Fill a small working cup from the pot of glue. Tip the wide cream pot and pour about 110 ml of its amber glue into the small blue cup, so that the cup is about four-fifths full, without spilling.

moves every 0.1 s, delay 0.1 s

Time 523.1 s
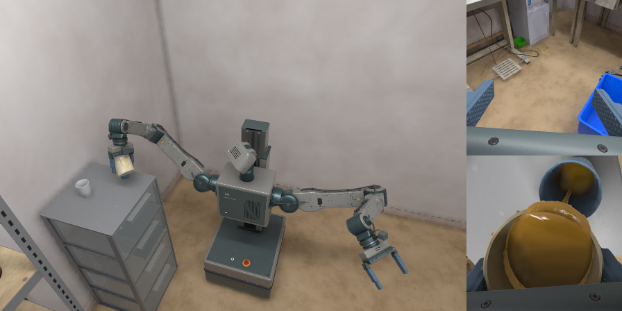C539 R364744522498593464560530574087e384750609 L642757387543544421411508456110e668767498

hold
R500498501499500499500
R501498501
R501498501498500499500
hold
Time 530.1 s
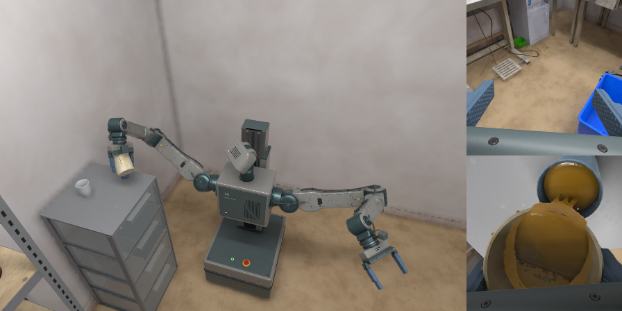C539 R364743522502590457562532572087e382754609 L642757387543544421411508456110e668767498

R500499502506500505500
R500499502505500504500
hold
hold
R500499501501500501500
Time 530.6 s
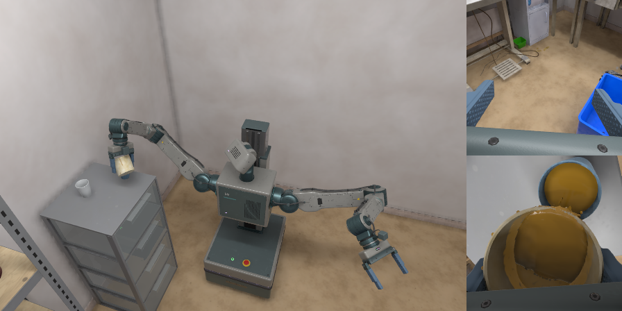C539 R364743522497593464560530574087e385749609 L642757387543544421411508456110e668767498

hold
hold
hold
hold
hold
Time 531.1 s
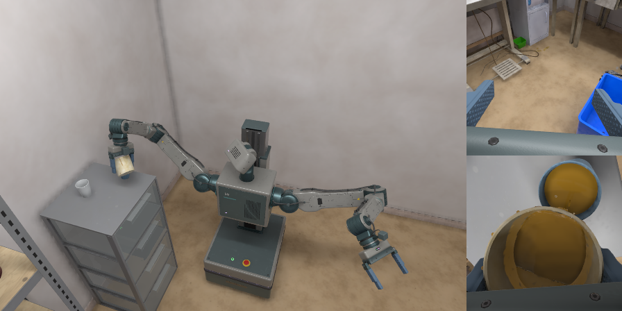C539 R364744522496594465560530574087e385749609 L642757387543544421411508456110e668767498

hold
hold
hold
hold
hold
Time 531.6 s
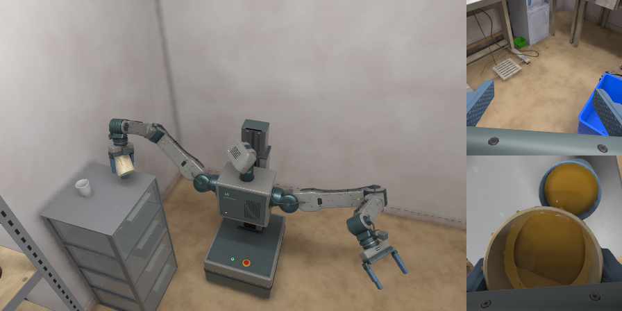C539 R364744522496594465560530574087e385749609 L642757387543544421411508456110e668767498

hold
hold
R500498501501500501500
R500498501503500502500
R500498501506500504500
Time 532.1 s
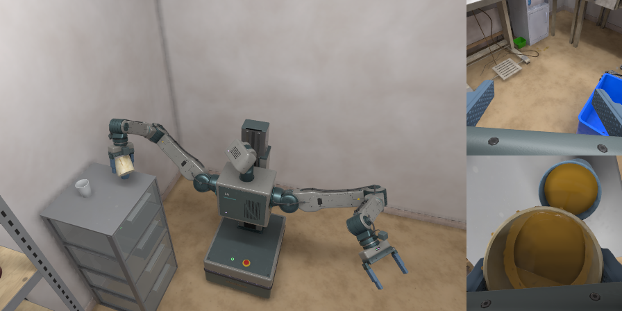C539 R364744523496594465560530574087e385748609 L642757387543544421411508456110e668767498

R500498502509500506500
R500498502511500508500
R500498502513500509500
R501499502514500510500
R501500501515500510500
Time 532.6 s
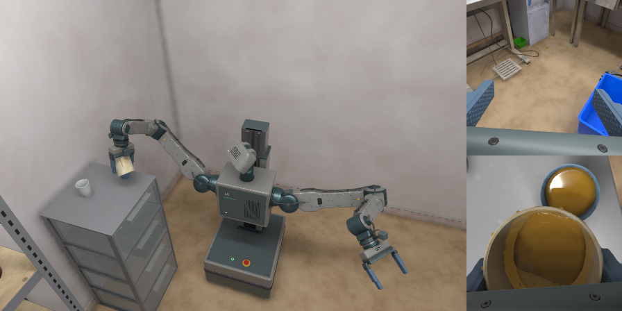C539 R363743523487597478557525578087e391738607 L642757387543544421411508456110e668767498

R502501500515500510500
R502500497514499510500
R499487488511496509500
R494473478507491508500
R484466468505487508500
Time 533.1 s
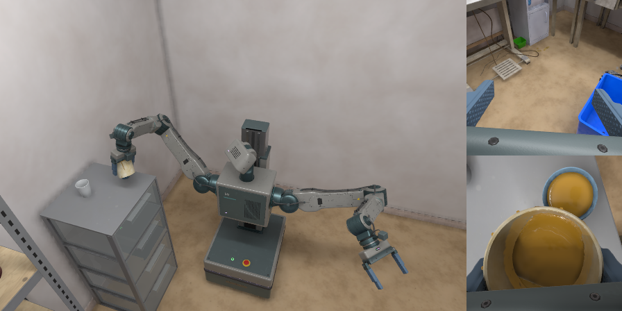C539 R364743522476597495554518582087e397729604 L642757387543544421411508456110e668767498

R474467462504483508500
R466475461503482508500
R462482462503481508500
R461488465503480508500
R461492467503480509500
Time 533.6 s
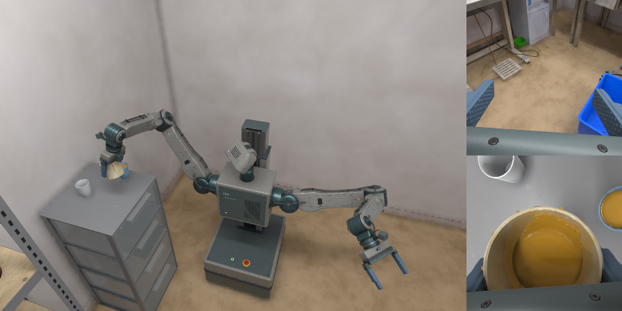C539 R355733508468594495534517593087e404715588 L642758387543544421411508456110e668767498

R461496469503480509500
R461499470503480509500
R461502471503480508500
R462504472503480508500
R462506473503480509500
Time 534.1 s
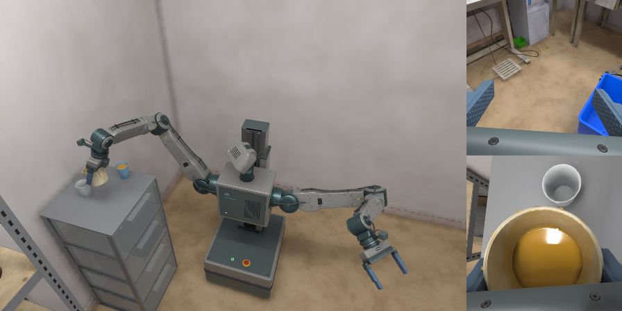C539 R338732494459590488503514599087e400713575 L642757387543544421411508456110e669767498

R462508473503480509500
R462511473503480509500
R461515472504480508500
R460521472504481508500
R460526471503481508500
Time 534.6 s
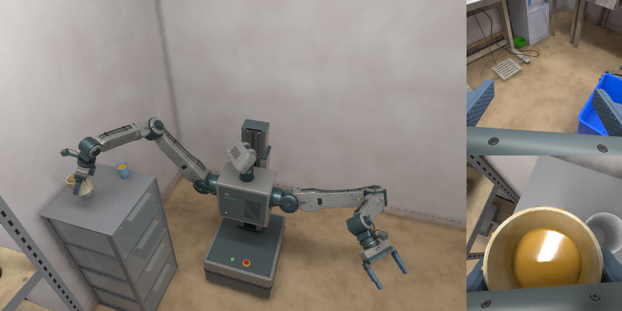C539 R325735484454587481478509597087e395714568 L642757387543544421411508456110e669767498

R461533472503482508500
R464539475502483508500
R471542480502487506500
R479542486
R488535492
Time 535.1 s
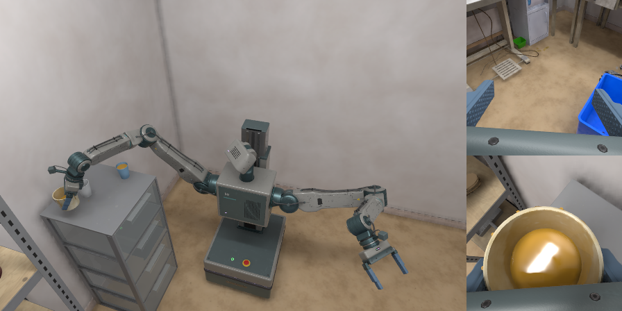C539 R310749473450583474455502589087e387721561 L642757387543544421411508456110e669767498

R494528496500498501500
R498518499
R499512500
hold
hold
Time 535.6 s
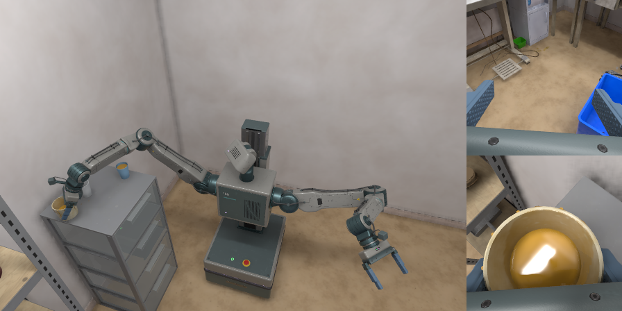C539 R307760471450582472452500588087e382726562 L642757387543544421411508456110e669767498

R501500501
hold
hold
hold
hold
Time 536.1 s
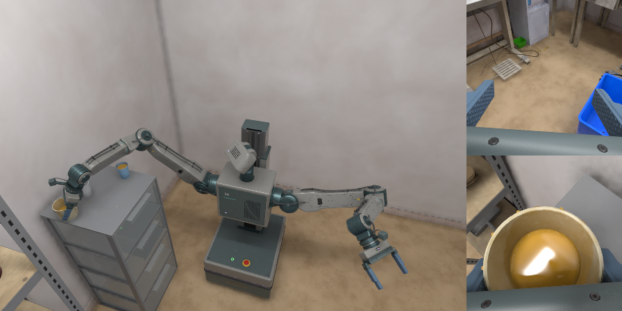C539 R307761471450582472452500588087e382726562 L642757387543544421411508456110e669767498

hold
hold
R500499501500500500523
hold
hold
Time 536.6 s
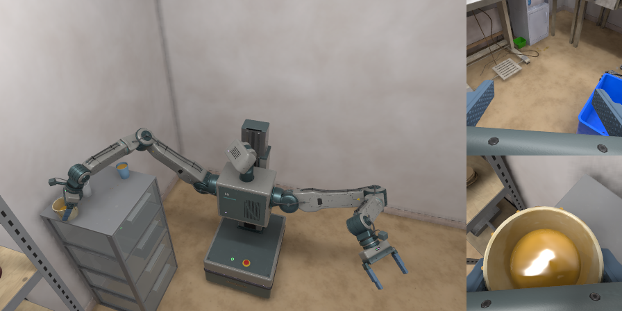C539 R307761471450582472452500588087e382726562 L642757387543544421411508456110e669767498

hold
hold
hold
hold
R501496501
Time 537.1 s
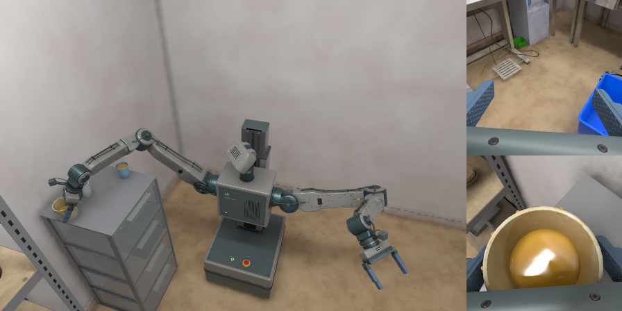C539 R307761471450582472452500588110e382726562 L642757387543544421411508456110e669767498

R503492502
R506484504
R510475506
R514464509
R519454511
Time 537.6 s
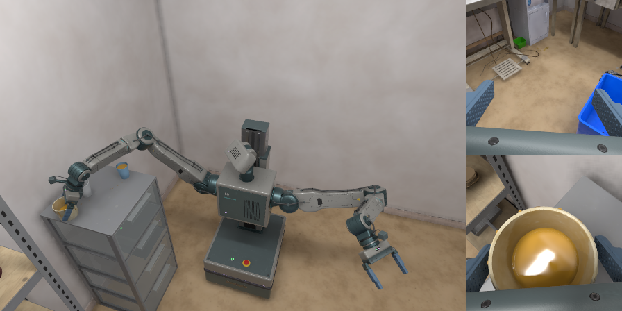C539 R308756472450582472452500588110e384723563 L642757387543544421411508456110e669767498

R523446513
R527441515
R528441516
R528443516
R525450515
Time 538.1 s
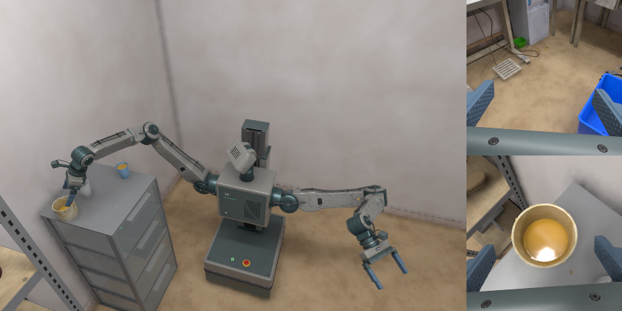C539 R316738476450582472452500588110e392717564 L642757387543544421411508456110e669767498

R521457513
R516468510
R511477507
R507487504
hold
